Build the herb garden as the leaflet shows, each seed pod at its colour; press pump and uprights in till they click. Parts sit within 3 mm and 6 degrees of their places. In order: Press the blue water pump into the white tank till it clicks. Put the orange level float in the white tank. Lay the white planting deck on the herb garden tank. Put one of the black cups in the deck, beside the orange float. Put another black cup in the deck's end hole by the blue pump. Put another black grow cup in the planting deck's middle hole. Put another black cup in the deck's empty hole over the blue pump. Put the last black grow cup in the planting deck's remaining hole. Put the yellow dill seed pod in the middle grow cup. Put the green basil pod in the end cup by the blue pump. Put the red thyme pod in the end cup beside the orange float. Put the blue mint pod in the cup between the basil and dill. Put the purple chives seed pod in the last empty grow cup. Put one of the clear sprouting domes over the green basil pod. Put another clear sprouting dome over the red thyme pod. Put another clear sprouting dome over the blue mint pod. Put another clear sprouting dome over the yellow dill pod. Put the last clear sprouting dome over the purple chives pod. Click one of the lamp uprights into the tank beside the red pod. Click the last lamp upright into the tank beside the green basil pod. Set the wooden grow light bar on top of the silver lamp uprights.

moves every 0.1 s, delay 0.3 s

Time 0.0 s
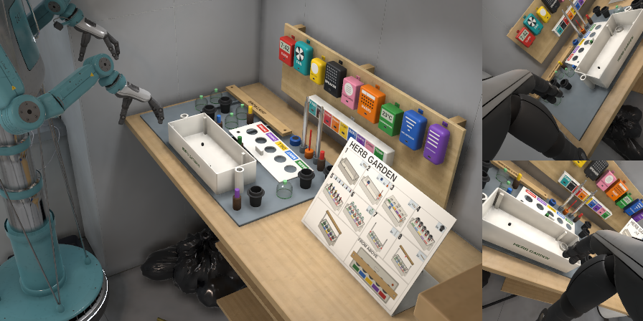C535 R426741651500600500599500516096t515488623i521606624m504606625e361699585 L383720719500600500401500484096t515512623i521394624m504394625e301709737

hold
Rm500498500
Ri498500500m500481499
Ri496500500m500456485
Ri495500500m501445462
Rm502458456
Ri498500500m502481468
Rm501495486
Rm501499493
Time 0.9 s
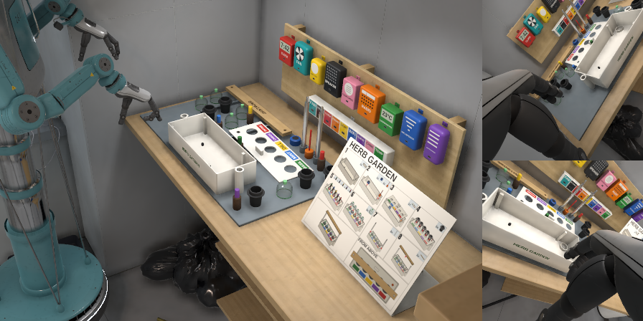C535 R426741650500600500599500516074t515488623i516605624m505548592e361699585 L383720719500600500401500484096t515512623i521394624m504394625e301709737

Rm500500495
Rm500500497 B501498501
B504494503
B509487506
B514481508
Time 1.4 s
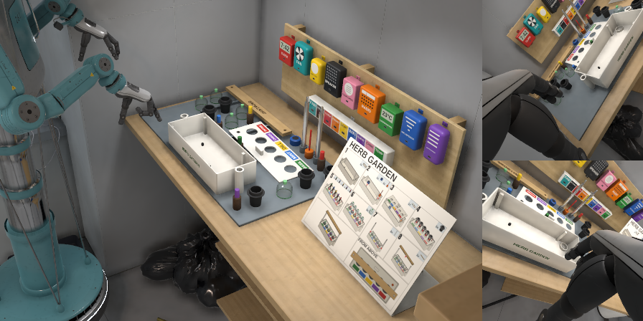C535 R426741650500600500599500516072t515488623i516605624m506544575e362699585 L383720719500600500401500483096t515512623i521394624m504394625e301709737

B518475511
B522469514
B526464516
B530459518
B533455520
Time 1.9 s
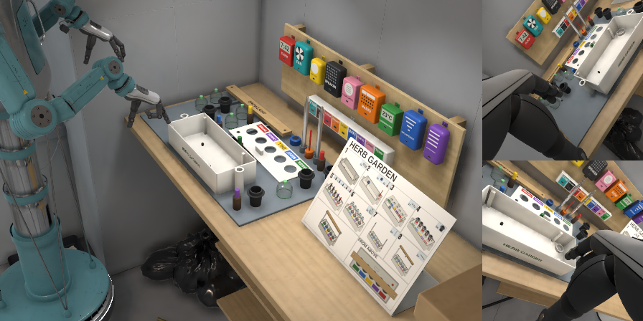C535 R436741645500600500598500520072t515488623i516605624m506544575e374699577 L391720712500600500402500480096t515512623i521394624m504394625e308709727

B535452522
B537449523
B539446524
B541444525
B542444526
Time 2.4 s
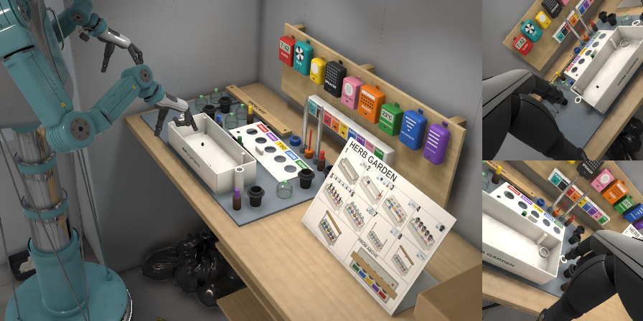C535 R460741633500600500596500528072t515488623i516605624m506544575e404699560 L410720696500600500404500472096t515512623i521394624m504394625e326709705

B542444526
B541444526
B540444525
B539446524
B537449523
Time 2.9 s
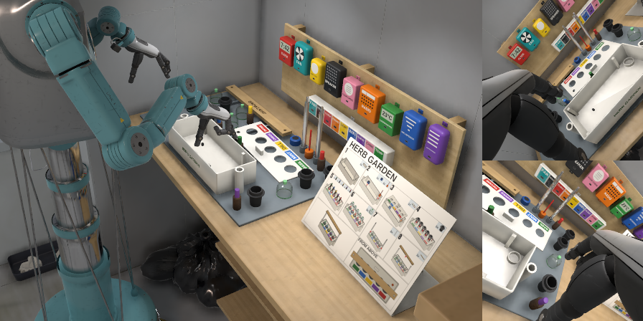C535 R491741621500600500593500537072t515488623i516605624m506544575e442699544 L435720679500600500407500463096t515512623i521394624m504394625e351709679

B535452522
B533456520
B529460518
B525465516
B522470514
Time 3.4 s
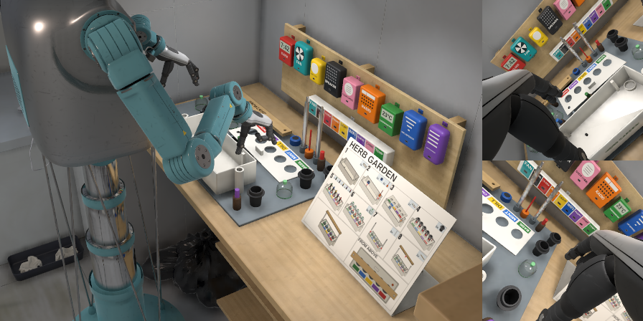C535 R520741613500600500589500545072t515488623i516605624m506544575e478699532 L458720666500600500411500455096t515512623i521394624m504394625e374709659

B518475511
B513481508
B509487506
hold
hold
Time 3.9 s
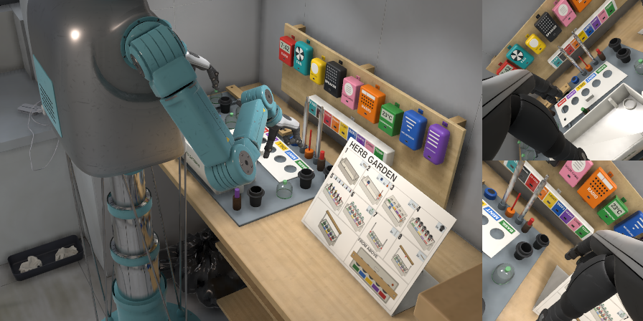C535 R536741610500600500587500549072t515488623i516605624m506544575e498699526 L472720660500600500413500451096t515512623i521394624m504394625e388709649

hold
hold
hold
hold
hold
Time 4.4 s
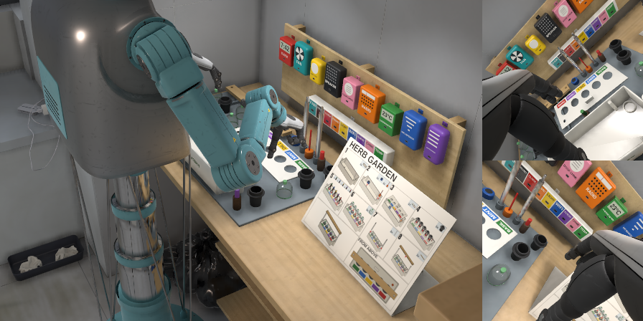C535 R537741610500600500587500550072t515488623i516605624m506544575e500699526 L473720660500600500413500450096t515512623i521394624m504394625e390709648

hold
hold
hold
Li501500500m501500500
Li502500500m502500500
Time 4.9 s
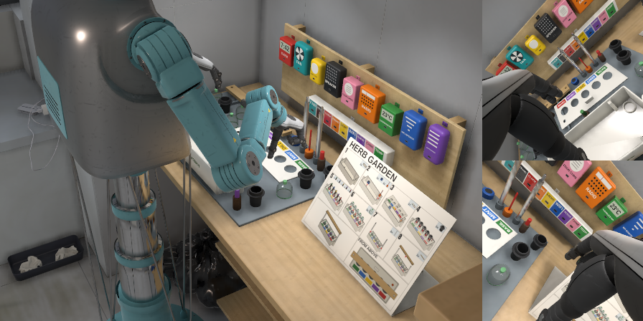C535 R537741610500600500587500550072t515488623i516605624m506544575e500699526 L473720659500600500413500450096t515512623i521394624m504394625e390709648

hold
hold
Li501500500
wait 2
L509504502t500497501i500506501m500503500e506500509
L519509504t500492501i500512501m500509500e513500517
L529515508t500489501i500514501m500512500e521501516
L537518509t500488500i500512500m500512500e526500517
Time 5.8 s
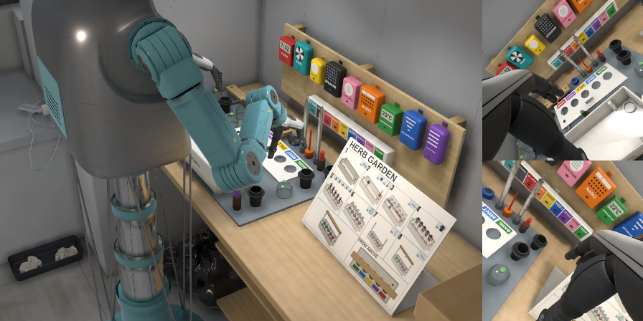C535 R537741610500600500587500550072t515488623i516605624m506544575e500699526 L473720659500600500413500450096t515512623i524395624m506394625e390709649

L541520510t500489500i500511500m500512500e530498519
L542520510t500489500i500504500m500511500e530496516
L541520510t500493500i500504500m500505500e530494518
L539519509t500499500i500500499m501500500e529494514
L531516508t500488499i500507499m500505499e524495508
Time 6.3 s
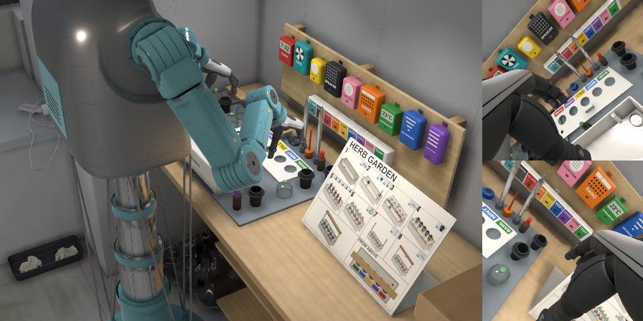C535 R537741610500600500587500550072t515488623i516605624m506544575e500699526 L491729663499600500413499450068t515496624i524415626m506411625e404708658

L523511505t500498500i500501500m500502500e517496507
L512505502t500488499i500506500m500507499e509497506
Lt500504500i500498500m500499500e503499503
L500500500i500498500
hold
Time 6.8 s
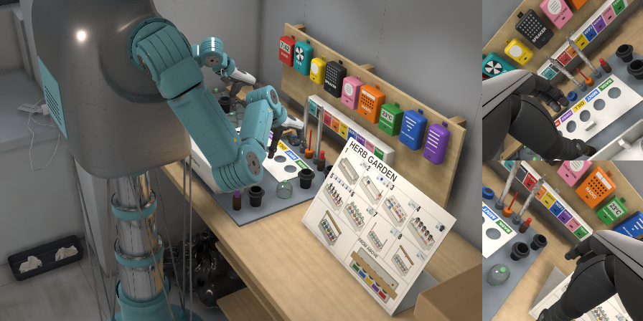C535 R537741610500600500587500550072t515488623i516605624m506544575e500699526 L507736667499600500413500450053t515486624i524419625m506417625e416706663

hold
hold
hold
R500499500e502504500 L500499500e502504501
Re503508500 Le503508502
Re503510501 Le504511502
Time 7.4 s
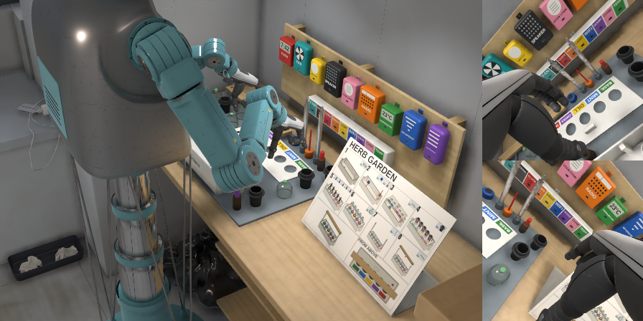C535 R537741610500600500587500550072t515488623i516605624m506544575e500699526 L507737667500600500413500450057t515489624i524417625m506416625e415706663

Re504511501 Le504512502
Re505513501 Le505513502
Re506515502 Le506515503
Re506516503 Le508517503
Re507517503 Le509518503
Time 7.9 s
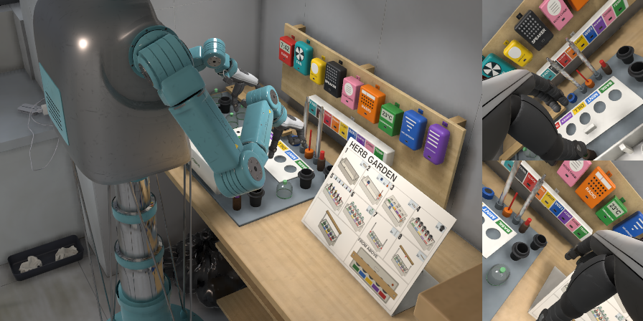C535 R537741610500600500587500550072t515488623i516605624m506544575e501704526 L507736667500600500413500450057t515489624i524417625m506416625e417711664

R500499500e507518504 L500499500e510518503
Re508518505 Le510518503
Re508518505 Le511518503
Re508518506 Le512518503
Re508518507 Le513518503
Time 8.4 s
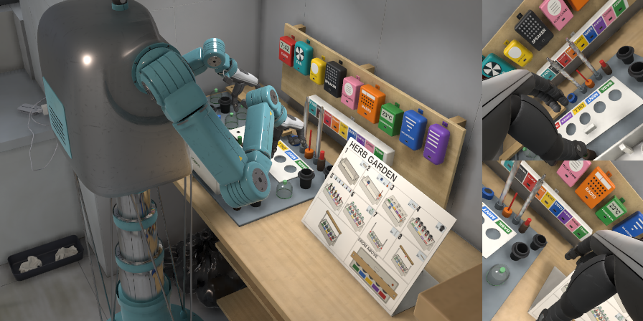C535 R537740610500600500587500549072t515488623i516605624m506544575e505713528 L507736667500600500413500450057t515489624i524417625m506416625e422720666

Re509518507 Le513518503
Re509518508 Le514517504
Re509518508 Le514517504
Re509517509 Le515516504
Re509515508 Le514514503
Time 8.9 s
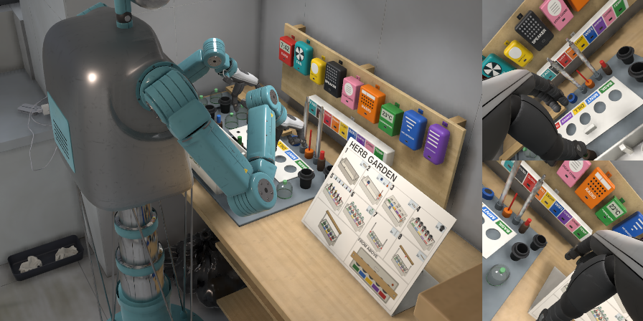C535 R537740610500600500587500550072t515488623i516605624m506544575e509723531 L507736667500600500413500450057t515489624i524417625m506416625e428730667

R500501500e507512507 L500501500e512512502
Re506510506 Le509509502
R500501500e504508505 Le507507502
Re503506504
hold
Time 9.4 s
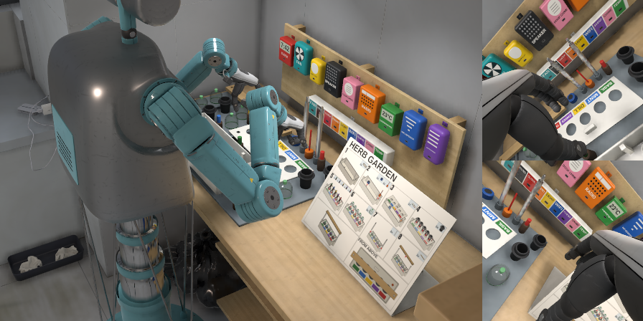C535 R537740610500600500587500550072t515488623i516605624m506544575e513730535 L507737667500600500413500450057t515489624i524417625m506416625e434737669

hold
hold
hold
hold
Le499495517
Le497486536
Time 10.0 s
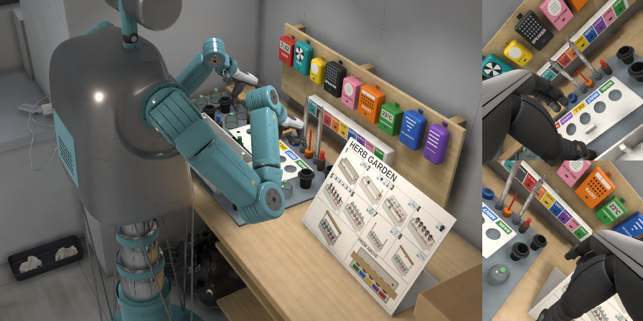C535 R537740610500600500587500550072t515488623i516605624m506544575e514731536 L507736667500600500413500450057t515489624i524417625m506416625e436738669

Le497478545
Le497473544
L500500500e497469541
Le498466537
Le499464534
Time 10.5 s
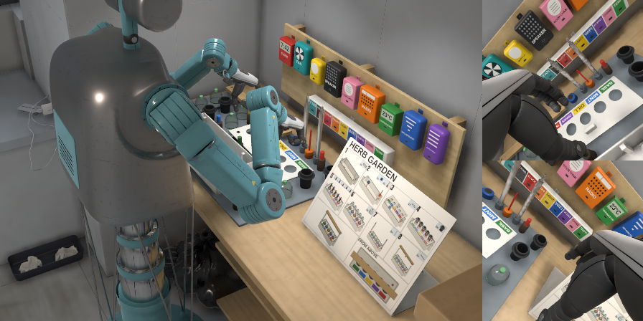C535 R537741610500600500587500550072t515488623i516605624m506544575e515732536 L507737667500600501413500450057t515489624i524417625m506416625e435730685

Le501463531
Le502461527
Le502460523
Le503459520
Le504458517
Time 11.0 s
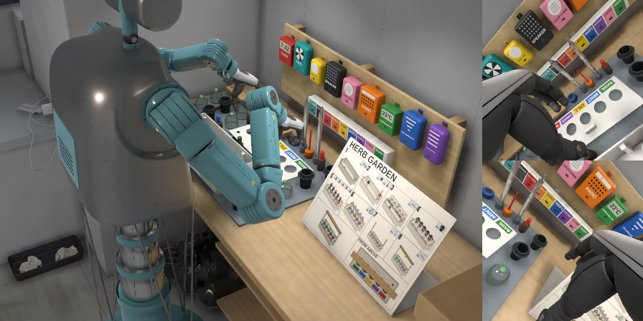C535 R537741610500600500587500550072t515488623i516605624m506544575e514732536 L508737667500600501413500450057t515489624i524417625m506416625e435711703

Le505458513
Le506457509
Le506457506
Le506464503
hold
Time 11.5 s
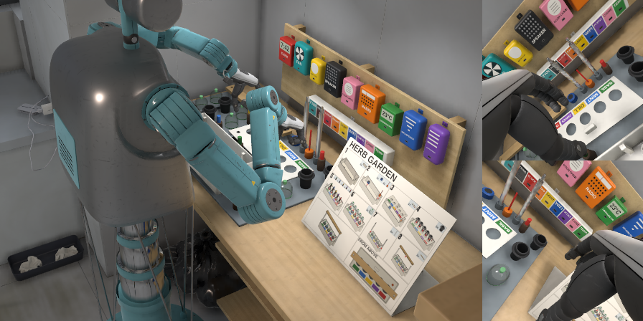C535 R537741610500600500587500550072t515488623i516605624m506544575e514732536 L508737667500600500413500450057t515489624i524417625m506416625e438690711

hold
hold
hold
Re503496497
Re515485491
Re525474486
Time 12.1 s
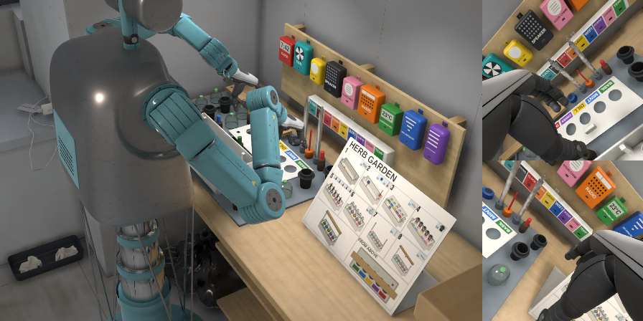C535 R537741610500600500587500550072t515488623i516605624m506544575e515732536 L508736667500600500413500450057t515489624i524417625m506416625e439680711

Re528468485 L500501500
R500500500e527466487
Re525464489
Re522464491
Re520463494
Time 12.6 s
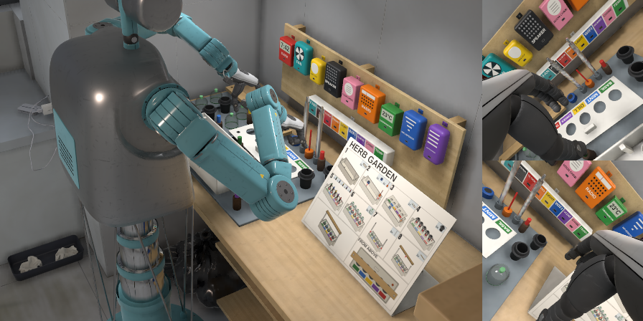C535 R537741610501600500587500549072t515488623i516605624m506544575e526719530 L508737667500600500413500450057t515489624i524417625m506416625e439681711

Re518463496
Re515463498
Re513463500
Re511463502
Re509463504
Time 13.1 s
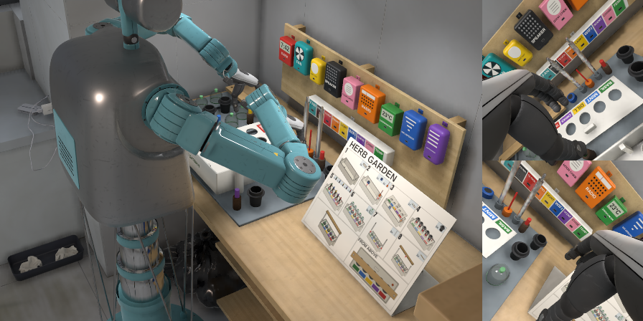C535 R537741610500600500587500549072t515488623i516605624m506544575e536700527 L508737667500600500413500450057t515489624i524417625m506416625e439681711

Re508462504
R500500500e505471505
hold
hold
hold
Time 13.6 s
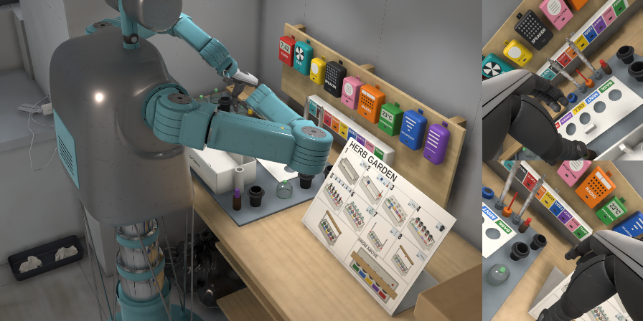C535 R537741610500600500587500549072t515488623i516605624m506544575e540682529 L507737667500600500413500450057t515489624i524417625m506416625e439681711

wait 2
Re501501500 L500499500e501499501
R500499500 Le501501501
Re501504500 Le501503501
Re502505500 Le501504501
Re502506500 Le502506502
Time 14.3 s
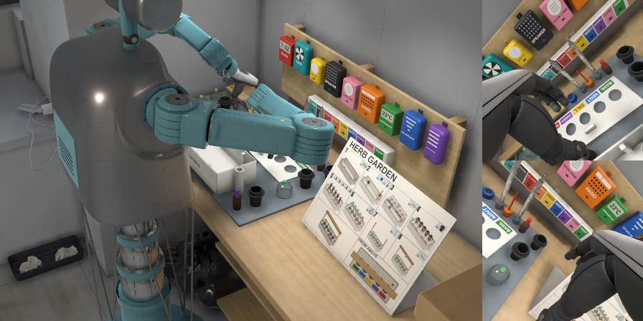C535 R537741610500600500587500550072t515488623i516605624m506544575e541682529 L507737667500600500413500450057t515489624i524417625m506416625e439681712

Re503507500 Le502507502
R500499500e503507500 L500499500e502507502
Re503508501 L500499500500499500500e502508502
Re503509501 L500499500e503508502
Re504509501 L500499500e503509503
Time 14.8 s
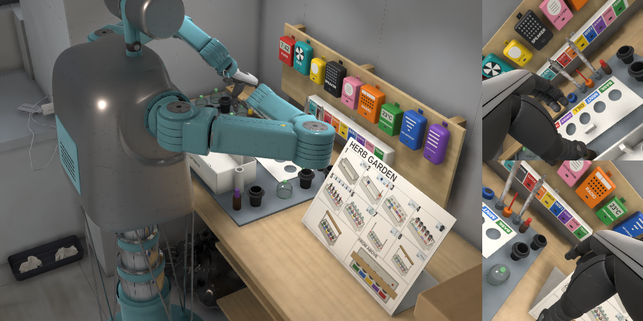C535 R537741610500600500587500550072t515488623i516605624m506544575e542685529 L508737667500600500413500450057t515489624i524417625m506416625e440684713

Re504510501 Le503511503
Re504510502 Le503510503
Re504510502 Le504509503
Re505511502 Le504511503
Re505511503 Le505512503
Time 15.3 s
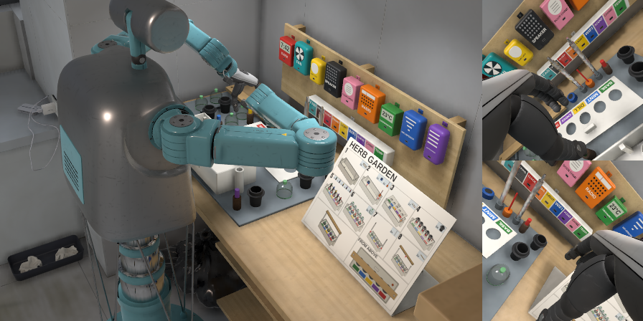C535 R537740610500600500587500550072t515488623i516605624m506544575e544690529 L507736667500600500414500450057t515489624i524417625m506416625e442689714

Re505512503 Le505512502
Re505511503 Le505511502
Re505511504 Le505511502
Re505511504 Le506511502
Re505512504 Le506512502
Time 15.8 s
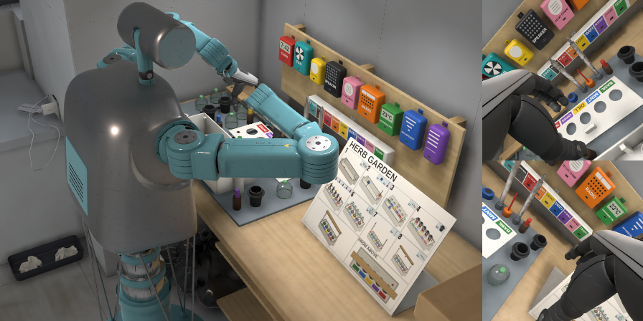C535 R537740610500600500587500550072t515488623i516605624m506544575e546696530 L507736667500600500414500450057t515489624i524417625m506416625e444695715

Re504511504 Le506511502
Re504509504 Le505509501
Re504508504 Le505508501
Re504510505 Le506510502
Re505511505 Le507511501
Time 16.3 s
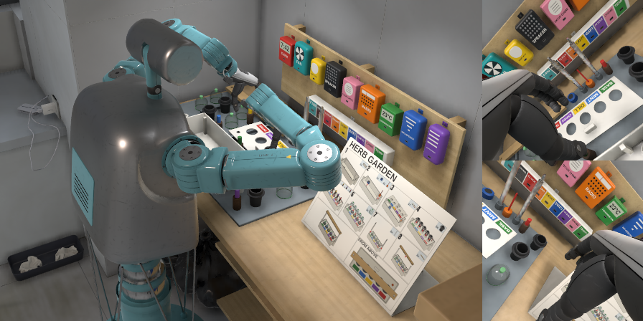C535 R537740610500600500587500550072t515488623i516605624m506544575e548702532 L507736667500600500414500450057t515489624i524417625m506416625e447700716

Re505511506 Le507511501
R500500500e504510505 L500500500e506510502
Re503508505 Le506509501
Re503507504 L500501500e505507500
R500501500e503506504 Le504506500
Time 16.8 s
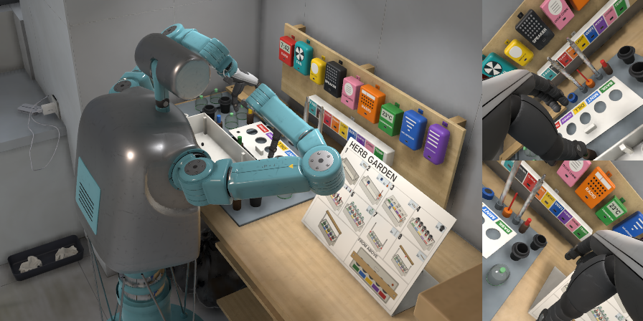C535 R537740610500600500587500550072t515488623i516605624m506544575e551707535 L507736667500600500414500450057t515489624i524417625m506416625e450706717

Re502505503
hold
Re501503502 Le503504500
R500501500
Re501503501 Le502503501
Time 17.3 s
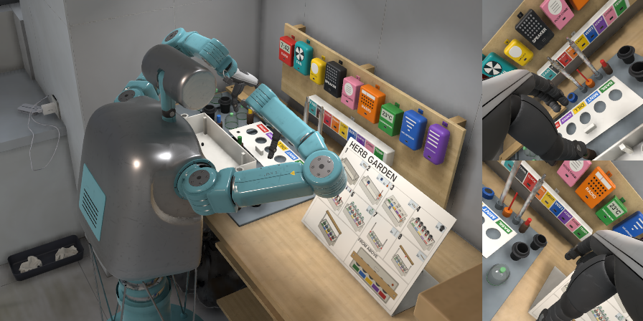C535 R537740610500600500587500550072t515488623i516605624m506544575e552710536 L508737667500600500414500450057t515489624i524417625m506416625e452708717

hold
hold
hold
R500501500
hold
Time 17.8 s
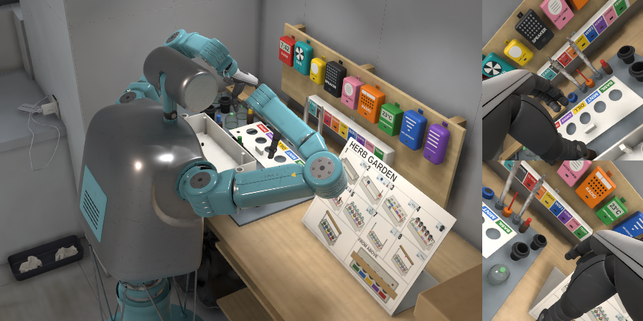C535 R537741610500600500587500550072t515488623i516605624m506544575e552711537 L507736667500600500414500450057t515489624i524417625m506416625e453709717

Rt500503501i500497501 L500498500
Rt500509501i499492501 L500488500e495490499
Rt500511501i499489501 L500478503500502500500e488480497
Rt500511500i500488500 L500475516500505500500e476482502
Rt500511500i500487500 L500482529500508500500e468496511
Rt500512500i500487500 L500502539500511500500
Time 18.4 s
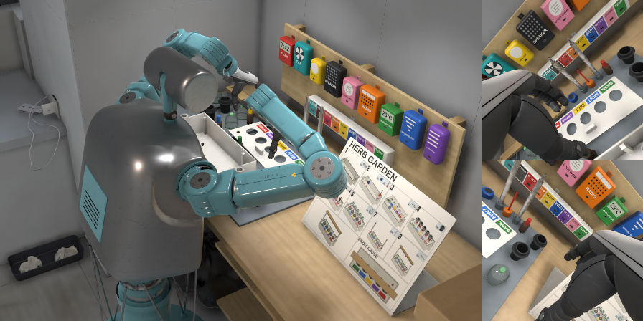C535 R537741610500600500587500550063t515494624i515599625m506544575e552711537 L507733667500600500414500450057t515489624i524417625m506416625e451705716

Rt500514500i500487500 L501521545500512500500
Rt500512500i500487500 L501529546500513500500
Rt500511500i500488500 L500531545500513500500
Rt500509500i500493500 L504532543500512500500
Rt500509500i500495500 L510534541500512500500
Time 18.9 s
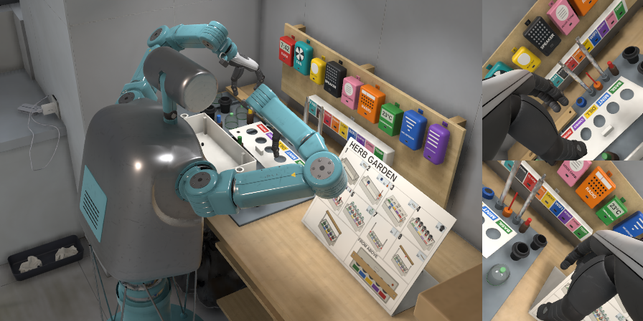C535 R537741610500600500587500550034t515512624i515579625m506544575e552711537 L508733685500600500406500466057t515489624i524417625m506416625e434714724

Rt500503499i500494499m500500499 L518536536500513499500
Rt502520495i503476493m500500497 L524537529500513499500
Rt500502500i500499500m500501500 L532537520501513500500
Rt501514497i502489497m500500499 L538536512501512500500
Rt499493502i498512503m500500502 L542534504501512500500
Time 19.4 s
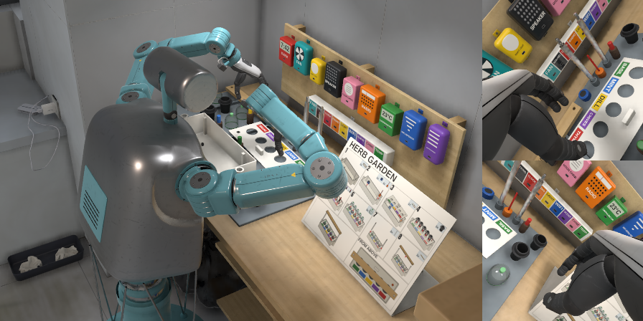C535 R537741610500600500587500550016t515524624i515567625m506543574e552711537 L513750705500600499401500488058t515489624i524417625m506416625e426727728

L544532498500512499500
L545530494500513499500
L545530492500513499500
L544530492500512500500
L539530493501509500500
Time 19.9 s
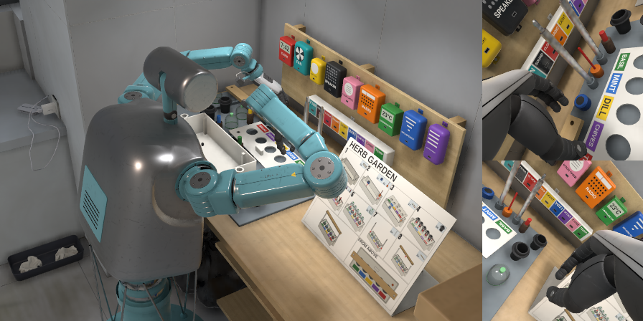C535 R537741610500600500587500550011t515528624i515566625m506544574e552711537 L534768709499600499401499511058t515489624i524417625m506416625e443735725

L527528495501505499500e525510487
L515523496500502499500e513509492
L506513498e505505497
hold
hold
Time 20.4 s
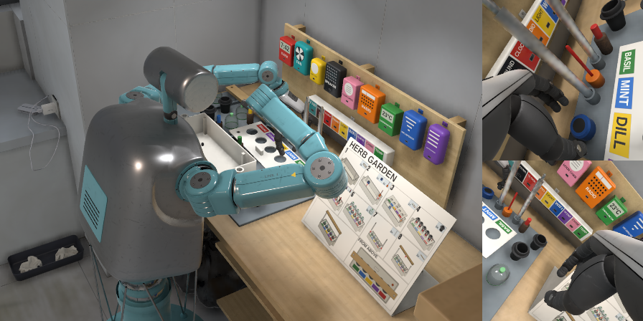C535 R537741610500600500587500550014t515526624i515567625m506544574e552711537 L552784706499600500404499526058t515489624i524417625m506416625e459741717

hold
L500501500t500499500i500501500
L500507501t500494500i500505500m500504500
L499513502501500500500
L499516501i500505500m500505500
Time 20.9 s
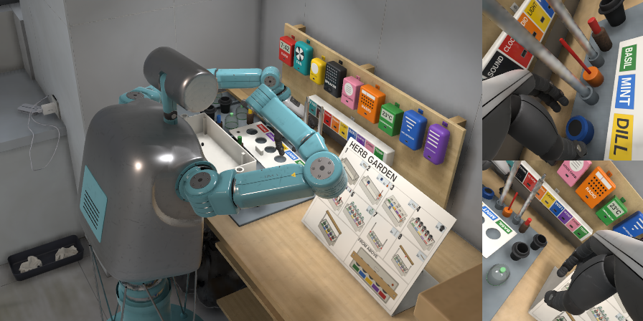C535 R537741610500600500587500550014t515526624i515567625m506544574e552711537 L553786706500600500404500526057t515489624i524417625m506416625e459742717

L499515501t500496500i500505500m500504500
L500510500t500496500i500505500m500504500
Li500505500m500504500
Lt500497500i500504500m500504500
Lt500497500i500504500m500504500
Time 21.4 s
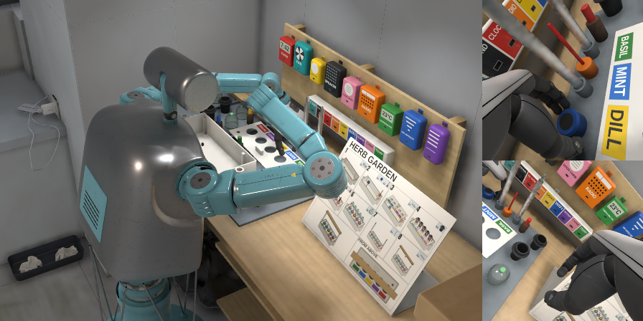C535 R537741610500600500587500550014t515526624i515567625m506544574e552711537 L553793706500600500404500526043t515482624i524425625m506423625e459745717

Lt500497500i500504500m500504500
Lt500501500i500499500m500504500
Li500499500m500504500
R500493500e497493499 L500493500t500499500i500501500m500499500
R500482500e492480495 L500482500t501480496i499510498m500506498
R500467500e486468493 L495470503500502500500t502468491i498516496m500512496
R500454500e482463493 L486462509500503500500t502474493i499514496m500511496
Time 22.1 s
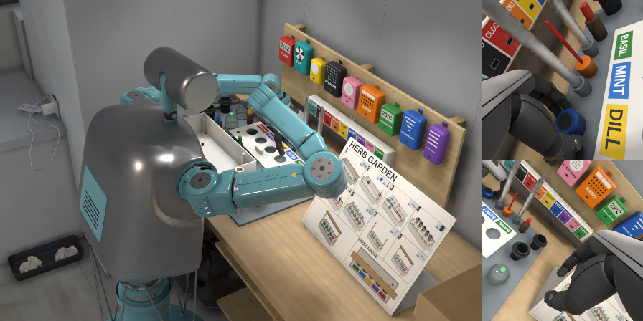C535 R537741610500600500587500550014t515526624i515567625m506544574e552710536 L553793706500600500404500526037t515481624i524428625m506430625e459745717

R499452507499500500500e482464503 L476464518500505500500t503472491i498517495m500514495
R497458520e486470520 L465475525500506500500t504467488i498519494m499516494
R496475535499500499500e491479535 L458486529500507500500t504464486i497520494m499517493
R496496546e495489544 L456490531499507500500t505460483i497522493m499519492
R496512552e496496547 L455491530499507501500t506456480i496525492m500521491
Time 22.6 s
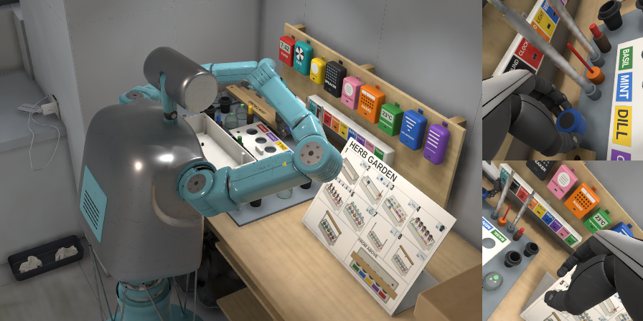C535 R537721612500600499587500550014t515526624i515567625m506544574e544693538 L546777711500600501405500532032t515477624i524430625m506430625e451738721

R497518554 L454490527500507501500t506455479i496526491m500522491
R500519553500500499500 L451490521500507500500
R504519553 L449489514500507500500t506455478
R510519552500500499500 L448488504500507501500
R517520550 L449488493500507501500e454493499
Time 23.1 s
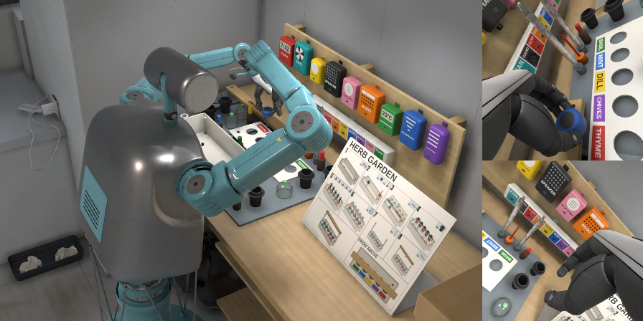C535 R535722637501600498587501550014t515526624i515567625m506544574e542691562 L523771726500600501410500543031t515476624i524430625m506430624e431737727

R523519547 L451489482500507501500e453491496
R528518545500500499500 L454489473499507501500
R533519542 L458491467499507501500
R536519541 L461491464499507500500
R535522538 L462491461499506500500
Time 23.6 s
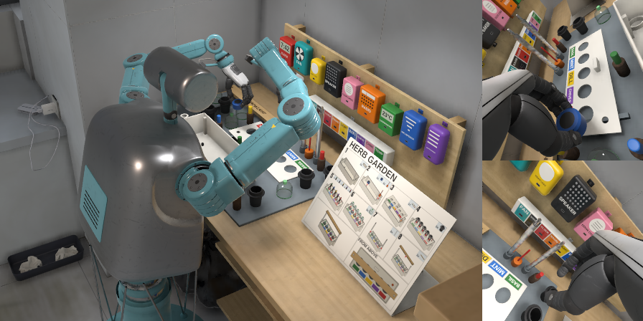C535 R544731663501600497587501549014t515526624i515567625m506544574e537697583 L496765724501600501416500554031t515476624i524430625m507430625e408734727

R532528534500499499500 L462493460499506501500
R525538525 L466505465499507501500
R515548514500500499500 L475525474499507501500
R507547506 L485541484499507500500
R503539502 L494549493499506500500
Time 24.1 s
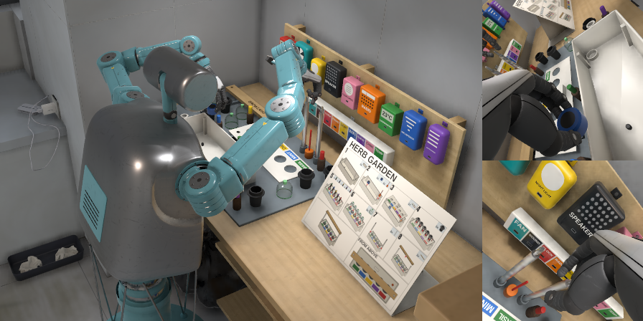C535 R561743682502600495587501550014t515526624i515567625m506544574e529710601 L475761706501600501423500564031t515476624i524429625m506431625e388730720

R500525500 L499546498500504500500
R500511500 L500537499
L500523499
R500500500 L500510500
hold
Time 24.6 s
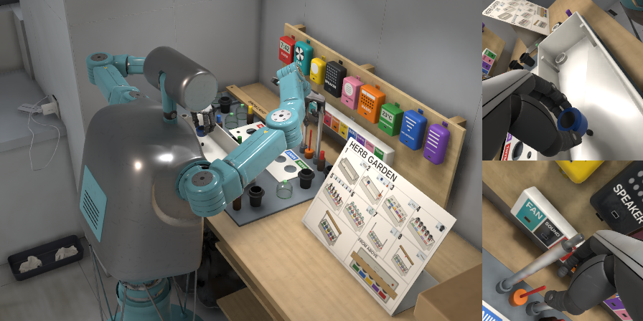C535 R563762684502600495587500550014t515526624i515567625m506544574e533719601 L470782700500600501430500571031t515476624i524429625m506431625e384731718

hold
hold
L502501502495500504500
L503503503490500507500
L503507503492500506500
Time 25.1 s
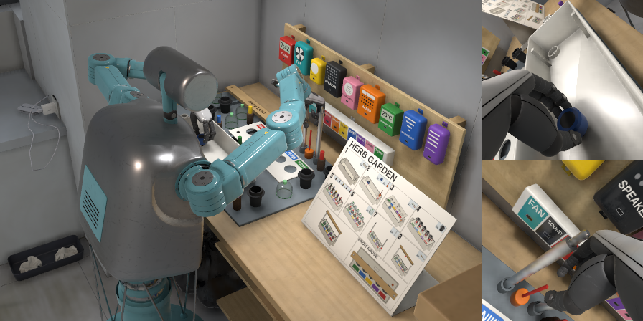C535 R563763684502600495587500550014t515526624i515567625m506544574e532719601 L470787700500600501430500571031t515476624i524429625m506431624e384731718

L501510501
hold
L500503500
hold
hold
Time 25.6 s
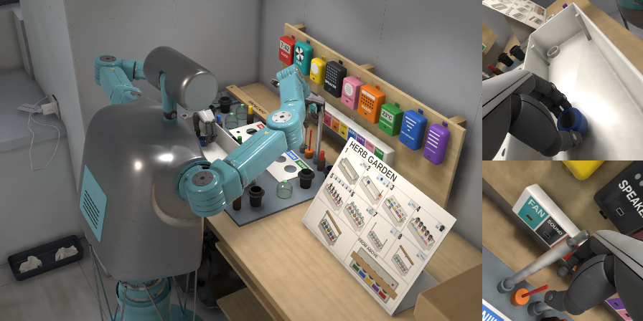C535 R563763684502600495587500550014t515526624i515567625m506544574e532719601 L470790701493599491430501571031t515476624i524429625m506431624e389733721

hold
L500503500
L500507500
L500509499
L500513499
L500516500
